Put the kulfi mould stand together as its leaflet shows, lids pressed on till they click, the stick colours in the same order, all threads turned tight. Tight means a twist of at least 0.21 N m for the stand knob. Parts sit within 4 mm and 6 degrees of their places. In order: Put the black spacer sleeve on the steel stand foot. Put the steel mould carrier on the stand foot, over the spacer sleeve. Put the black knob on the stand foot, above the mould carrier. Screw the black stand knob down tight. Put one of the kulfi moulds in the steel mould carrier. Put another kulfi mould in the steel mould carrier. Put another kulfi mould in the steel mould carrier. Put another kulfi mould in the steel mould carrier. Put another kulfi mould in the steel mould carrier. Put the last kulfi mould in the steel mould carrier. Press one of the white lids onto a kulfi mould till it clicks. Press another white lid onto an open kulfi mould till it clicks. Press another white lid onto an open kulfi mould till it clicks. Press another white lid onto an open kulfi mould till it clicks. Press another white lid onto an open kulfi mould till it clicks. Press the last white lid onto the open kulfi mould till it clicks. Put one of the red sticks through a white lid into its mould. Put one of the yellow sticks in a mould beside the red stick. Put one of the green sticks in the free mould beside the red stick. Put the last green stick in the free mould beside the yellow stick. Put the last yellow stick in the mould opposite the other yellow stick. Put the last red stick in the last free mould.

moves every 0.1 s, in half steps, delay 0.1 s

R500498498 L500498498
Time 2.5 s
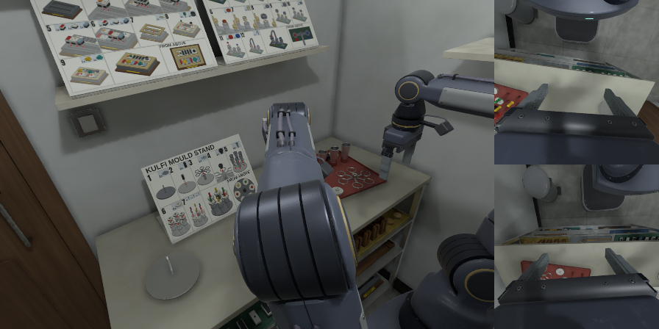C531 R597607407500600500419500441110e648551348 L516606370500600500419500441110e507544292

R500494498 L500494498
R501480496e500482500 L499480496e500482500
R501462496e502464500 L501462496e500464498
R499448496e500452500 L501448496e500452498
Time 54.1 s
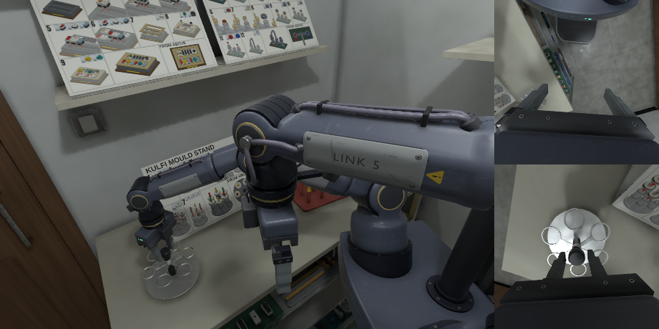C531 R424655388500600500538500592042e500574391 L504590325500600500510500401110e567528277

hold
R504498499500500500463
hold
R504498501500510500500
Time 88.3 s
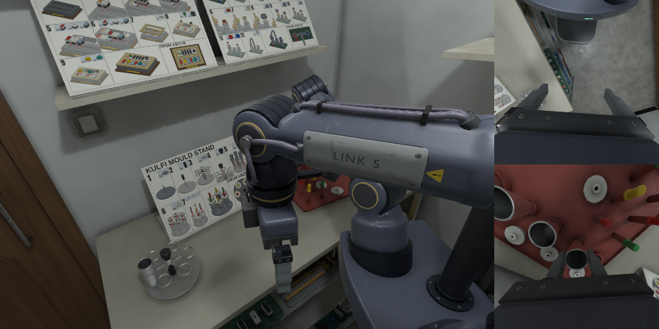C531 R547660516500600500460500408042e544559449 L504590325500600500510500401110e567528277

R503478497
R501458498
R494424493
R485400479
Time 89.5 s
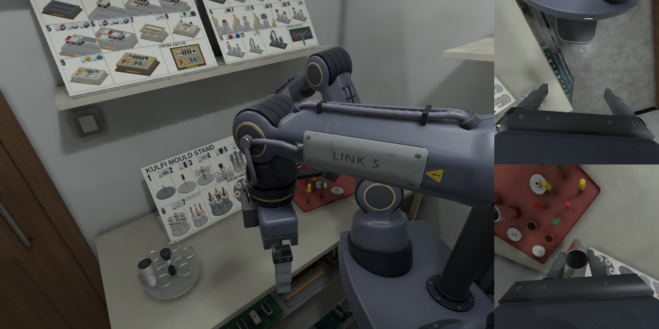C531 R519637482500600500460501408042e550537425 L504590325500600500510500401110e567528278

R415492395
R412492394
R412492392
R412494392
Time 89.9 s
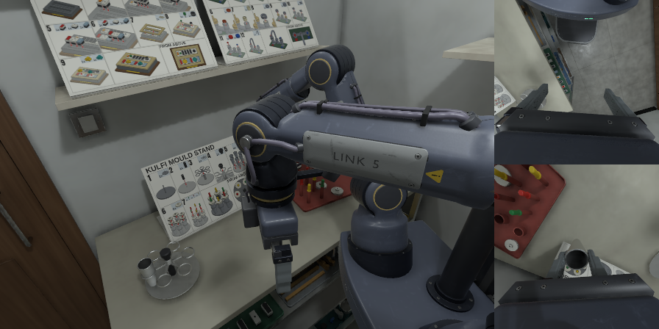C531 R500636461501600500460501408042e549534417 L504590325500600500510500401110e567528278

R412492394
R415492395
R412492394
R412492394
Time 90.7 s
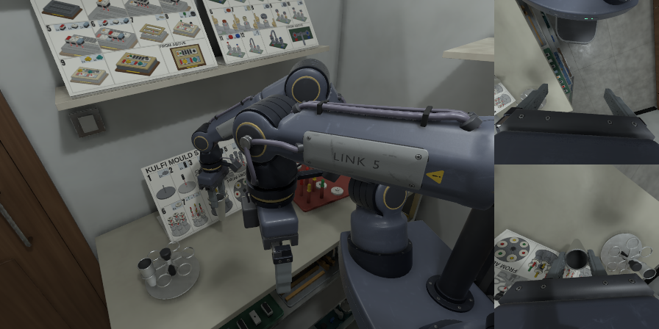C531 R464634418501600500460501408042e532538400 L504590325500600500510500401110e567528277

R412494394
R412494394e440550438
R413494396
R412492392
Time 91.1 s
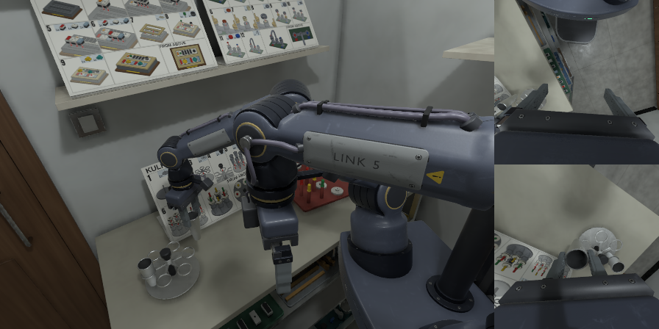C531 R445633396501600500460500408042e520546389 L504590325500600500510500401110e567528277

R416492399
R422494408
R439494428
R462496454
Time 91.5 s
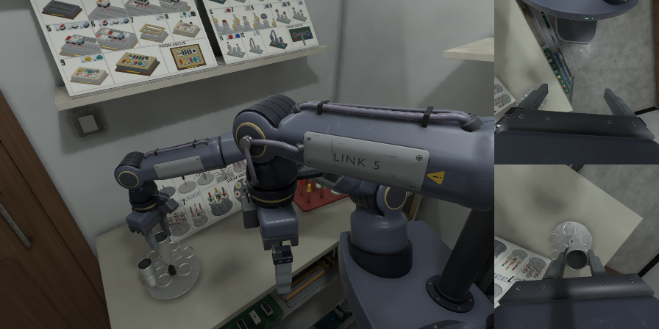C531 R429632376501600500460501408042e508562378 L504590325500600500510500401110e567528277

R483496480
R496498493
hold
hold
R502498501
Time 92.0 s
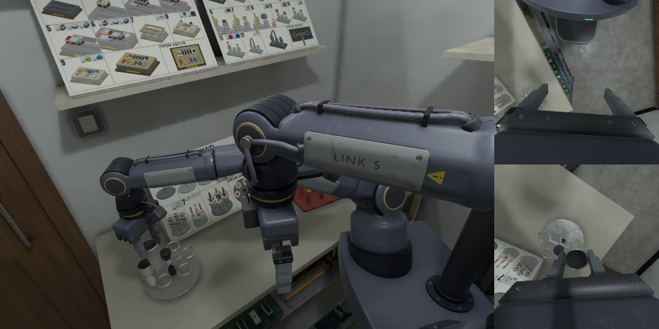C531 R425631371500600500460500408042e503570377 L504590325500600500510500401110e567528277

hold
R502506501
R502522501
R504546501
R504570499
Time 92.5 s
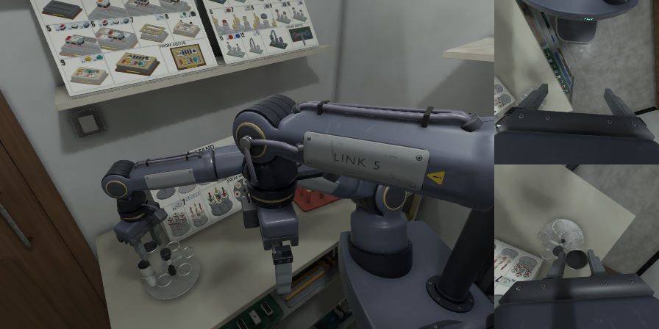C531 R425634372500600500460500408042e503571377 L504590325500600500510500401110e567528277

R502582500
R502588500
R502574501
R502552500
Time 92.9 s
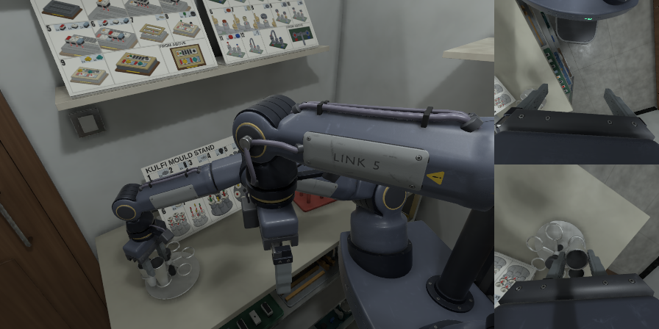C531 R425652372501600500460500408042e501574376 L504590325500600500510500401110e567528277

R502534500
R504524499
R504514501
hold
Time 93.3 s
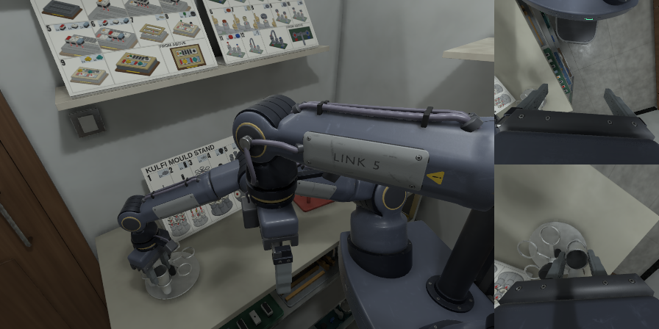C531 R425659372500600500460500408042e500577375 L504590325500600500510500401110e567528277

R502500500500500502512
R502498500
R502498500500500500500
hold
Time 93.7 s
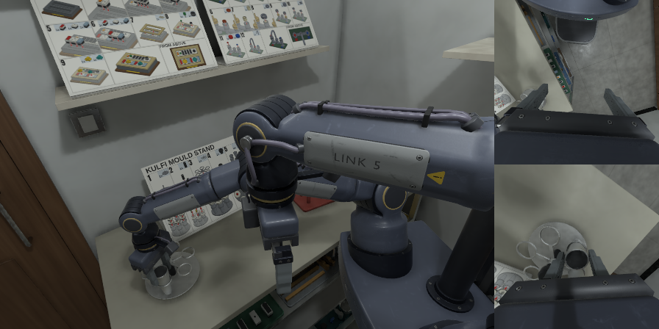C531 R425659372500600500460500408053e500577375 L504590325500600500510500401110e567528277

hold
hold
R502486501
R502468501
R513444513500500502503
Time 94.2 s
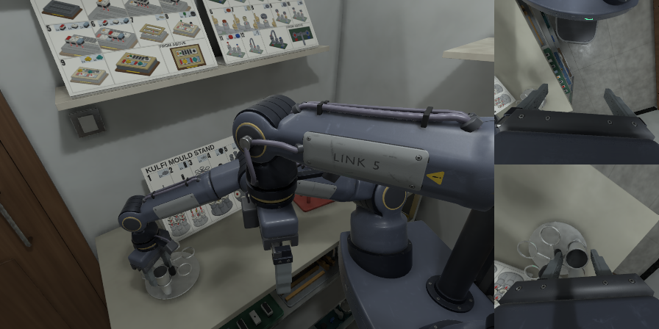C531 R425658372500600500460500408054e500577375 L504590325500600500510500401110e567528277

R533422533
R560430562500500502500
R583460589503500503500e561400530
R599492602503500503500e564410536
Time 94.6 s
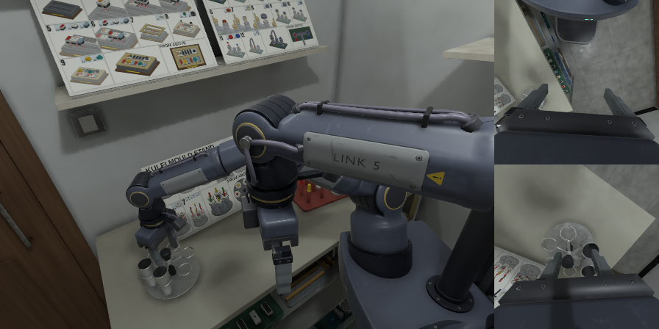C531 R433645381498600500460500408057e507564378 L504590324500600500510500401110e567528277

R602502605503500503500
R602504607503500503500
R600504605503500503500
R600504607503500503500
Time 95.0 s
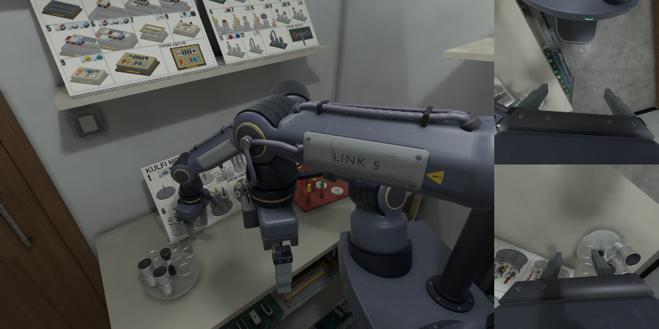C531 R453645402495600502461500408057e520547387 L504590325500600500510500401110e567528277

R600502605503500505500
R602502607
R602502605501500504500
R599502604503500503500
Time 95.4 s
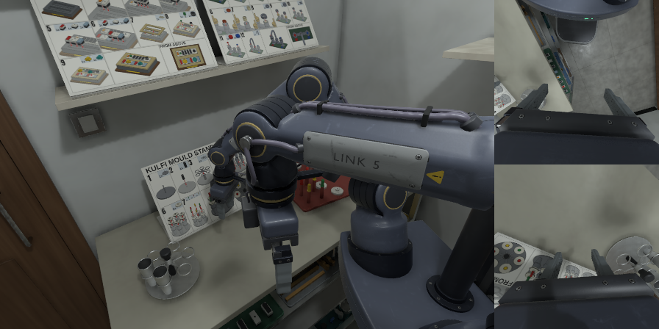C531 R473646424492600503461500408057e533538400 L504590325500600500510500401110e567528277

R600502605503500505500
R600502605503500505500
R600502605
R599502604503500503500
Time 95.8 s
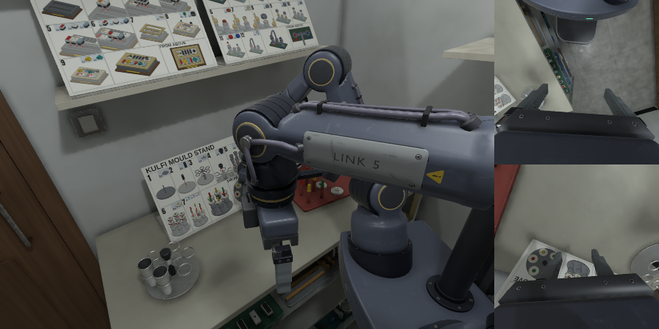C531 R493647446488599505461500408057e546534412 L504590325500600500510500401110e567528277

R599502604503502503500
R602502605503502505500
R602502605503500505500
R599502602
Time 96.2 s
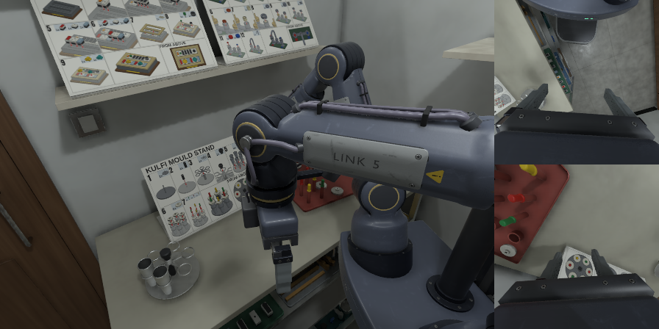C531 R513648468485599506460500408057e555533420 L504590325500600500510500401110e567528277

R599502604503500503500
R597502604503500505500
R602502607503500505500
R602502605503500505500
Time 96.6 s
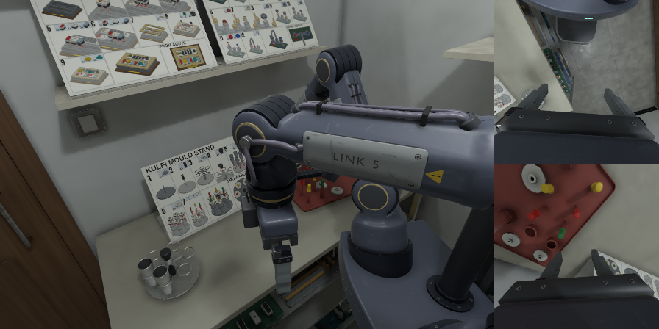C531 R533649489481598508460500408057e557536428 L504590325500600500510500401110e567528278

R601504603503500505500
R599502604
R596502598503500503500e502558569
R584500585503500503500
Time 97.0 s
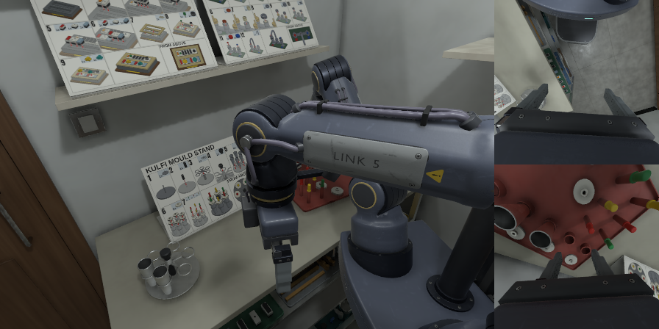C531 R552649511478597509460500408057e557545441 L504590325500600500510500401110e567528277

R560502560503500503500
R535498535
R515498513
hold
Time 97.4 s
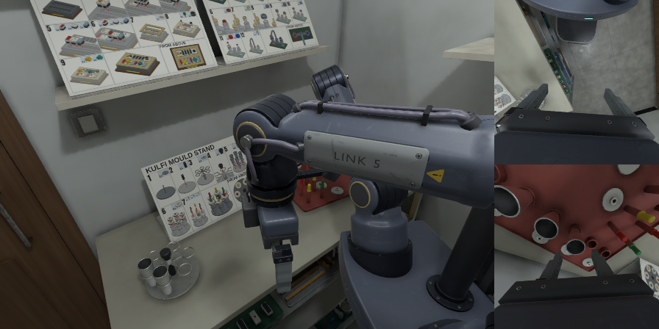C531 R563650522476597510460500408057e559554450 L504590325500600500510500401110e567528277

hold
hold
R501518498
R501538498
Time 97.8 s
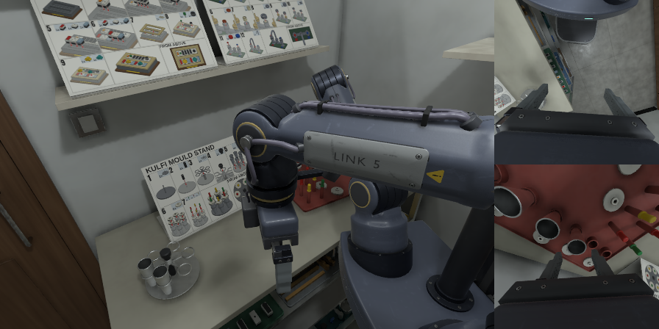C531 R563650522477597510460500408057e559554451 L504590325500600500510500401110e567528277

R501548498500496500500
R502540500502494500500
R501524498
R501510498502500500460
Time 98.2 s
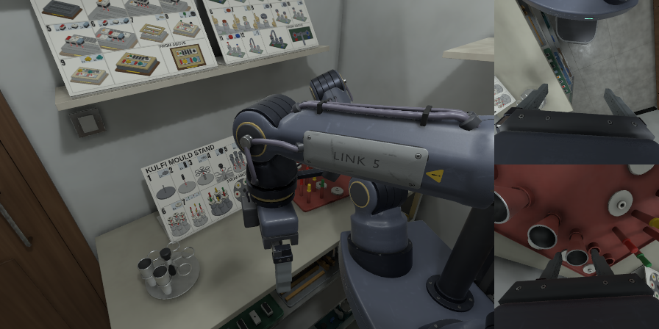C531 R563659522477597510463501407057e558558454 L504590325500600500510500401110e567528277

R500502498500502502460
R500500498499504502460
R502498500
R502498500500502500460
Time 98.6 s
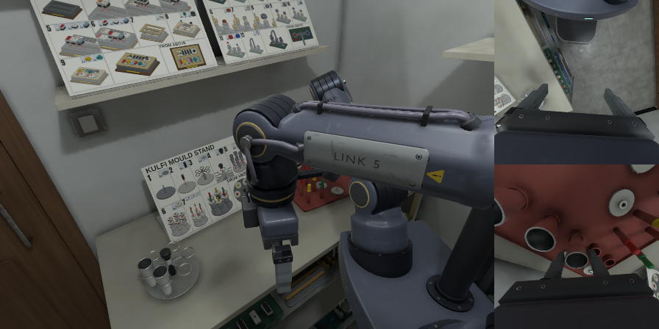C531 R563660522476597510461500408042e559559454 L504590325500600500510500401110e567528277

R501498498500502500490
R501494498500500500490
R501480498500500500490
R501458498
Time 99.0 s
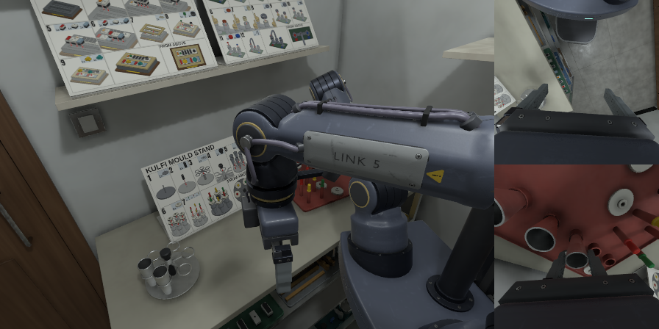C531 R563659522476597510461500408042e558559454 L504590325500600500510500401110e567528277

R499422494
R491396488
R462402462500502500500
R430432433500504500500
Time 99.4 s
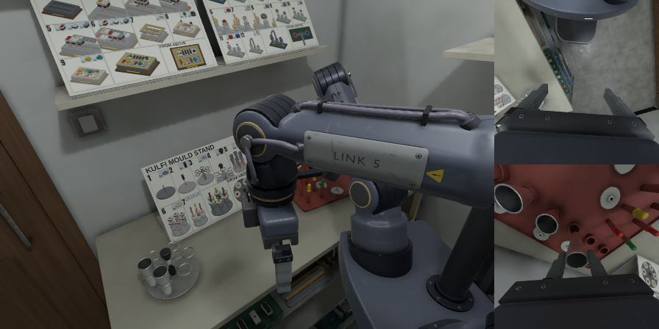C531 R562643521476597511460500408042e559551448 L504590325500600500510500401110e567528277

R407462413500504500500
R404480410500504500500
R399490405498504500500
R399494407498506500500
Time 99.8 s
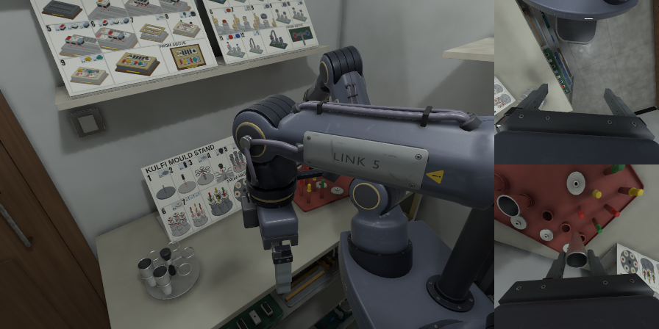C531 R543636504477597512457501410042e560538432 L504590325500600500510500401110e567528277

R399494407
R402494409500504500500
R402492409500506500500
R400492409500506502500
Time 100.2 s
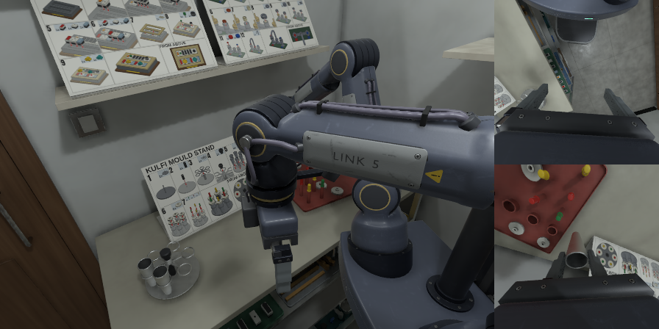C531 R522636485478597512454501411042e565533423 L504590325500600500510500401110e567528278

R400492409499506502500
R400494409
R400494411498506500500
R396494410500506500500
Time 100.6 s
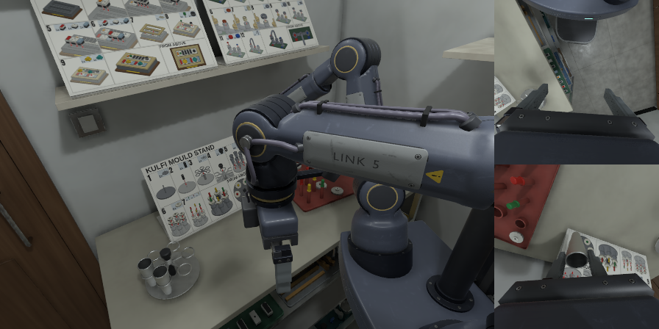C531 R501635467478597513451500413042e564531420 L504590325500600500510500401110e567528278

R398492411500506500500
R398492411500506502500e436506472
R396492412500506502500e430510466
R394492410
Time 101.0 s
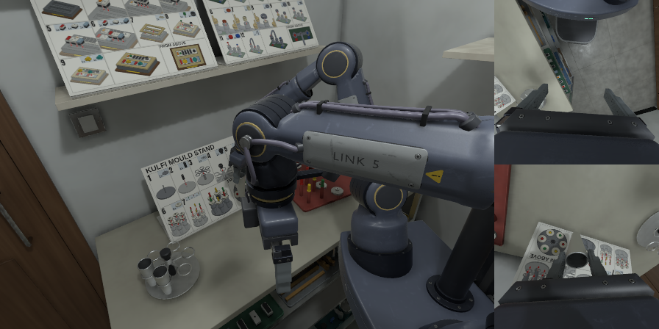C531 R479633449478597514447500415042e554532417 L504590325500600500510500401110e567528278

R397494414498504500500
R395492414499506502500
R393494415500506502500
R392494413500504502500
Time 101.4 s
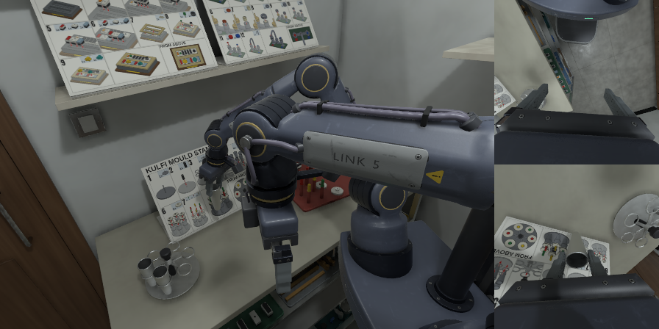C531 R458632431478597514444500417042e539536408 L504590325500600500510500401110e567528277

R395494416500504500500
R396492418500506500500
R393492415500506502500
R393494417500504502500
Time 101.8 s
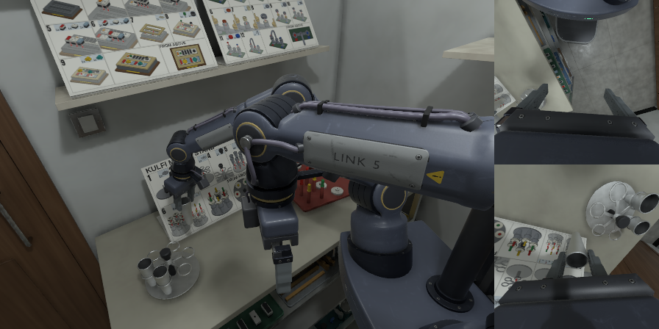C531 R436631414480597515441500419042e523545398 L504590325500600500510500401110e567528277

R399494422500504502500
R407494430500504502500
R429492445499504502500
R452494462
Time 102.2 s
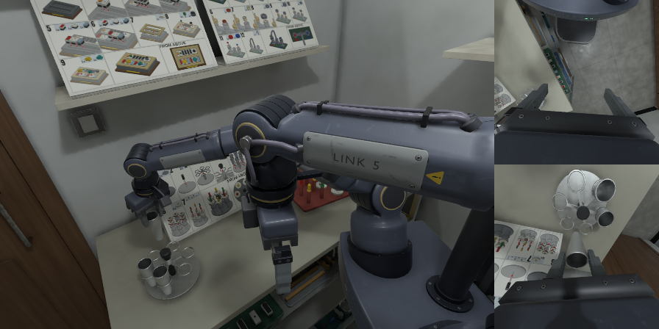C531 R415631399480597516439501421042e507562388 L504590325500600500510500401110e567528277

R475496481
hold
hold
hold
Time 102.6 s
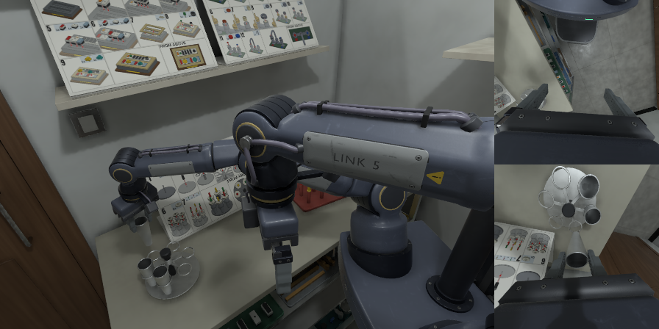C531 R410631395480597516438500421042e501573386 L504590325500600500510500401110e567528277

R502496500
hold
R504504499
R504520499
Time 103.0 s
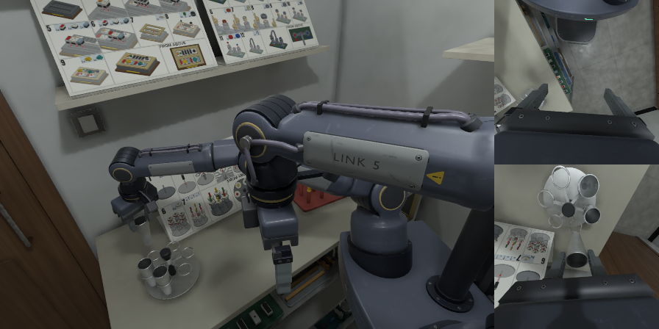C531 R410630395480597516438500421042e501573386 L504590325500600500510500401110e567528277

R502540500
R502564501502500500500
R504582501
R504586499
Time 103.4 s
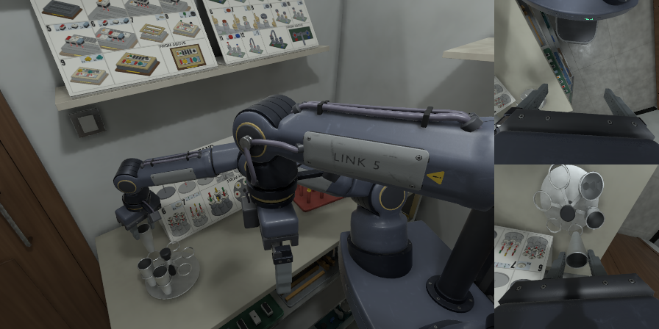C531 R410641395480597516438500421042e500574386 L504590325500600500510500401110e567528277

R502578500
R502558500
R504536499
R504524499
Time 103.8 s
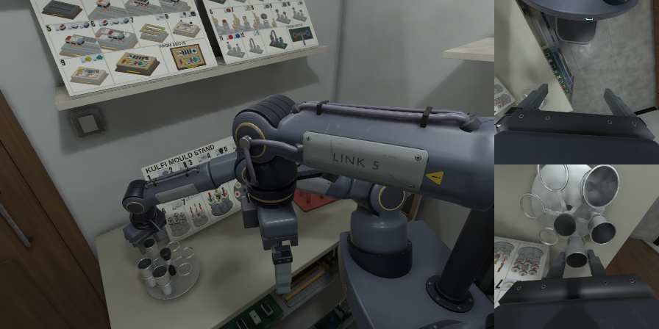C531 R410655395480597516438500421042e498579385 L504590325500600500510500401110e567528277

R502518500
hold
R502500500
hold
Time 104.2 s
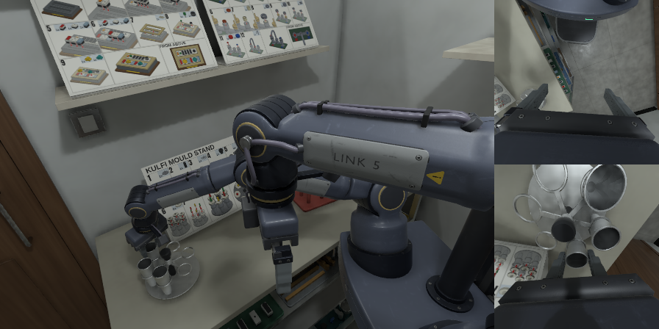C531 R410658395480597516438500421042e498580385 L504590325500600500510500401110e567528277

hold
R504498499500500500512
R504496499
hold
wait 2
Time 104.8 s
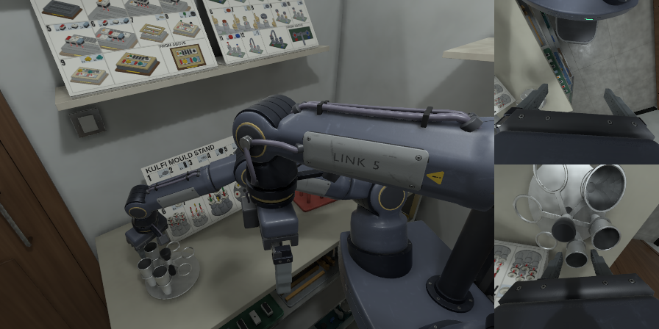C531 R410658395480597516438501421054e498580385 L504590325500600500510500401110e567528277

R502494501
R502478501
R507460502
R527440518498500500503
R555432540
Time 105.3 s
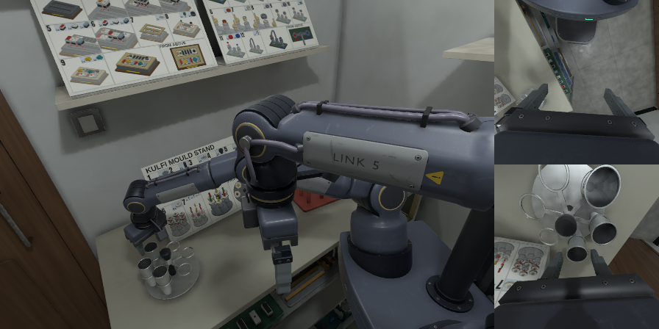C531 R411653396480597516438500421054e499578386 L504590325500600500510500401110e567528277

R583452564498500499500
R606482579497500495500
R611500586
R614502590497500495500
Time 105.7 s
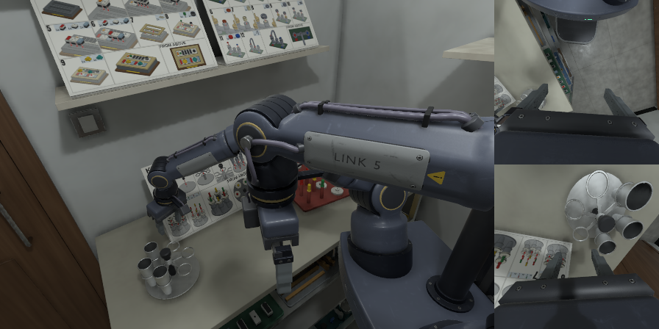C531 R428645409481597514438500421057e509559393 L504590325500600500510500401110e567528277

R616504589
R614502588497500495500
R613502586
R613502586497502495500
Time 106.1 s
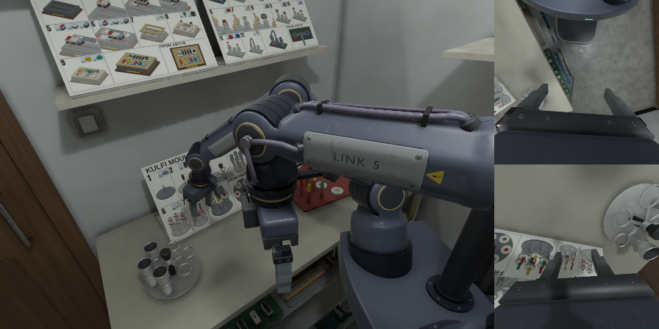C531 R451646428484598512438500421057e523546404 L504590325500600500510500401110e567528277

R613502586497502495500
R613502586497500495500
R616502587499500494500
R616502587499500494500
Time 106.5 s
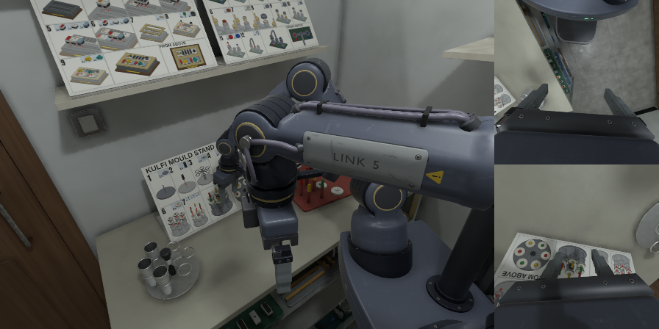C531 R474647446487599510438500421057e536540414 L504590325500600500510500401110e567528277

R611500586497500495500
R614500588
R611502584497500497500
R613502586497500497500
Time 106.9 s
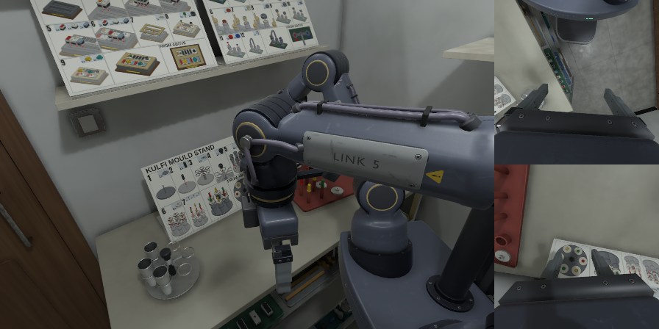C531 R497648463489599508438500421057e548537422 L504590325500600500510500401110e567528277

R614502588497500495500
R613500586
R613500584499500494500
R611500584497500495500
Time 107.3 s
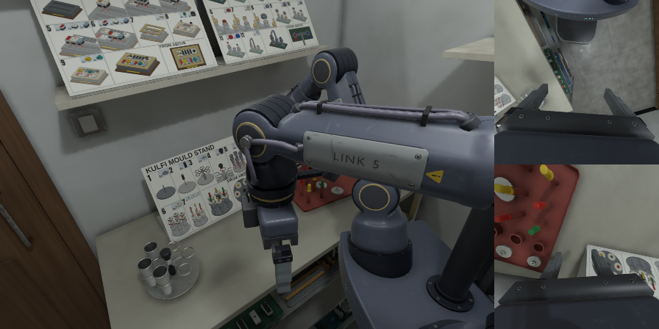C531 R520648482492600506438500421057e554537428 L504590325500600500510500401110e567528277

R613502586
R616502587497500497500
R615502585499500496500
R611502584499500494500
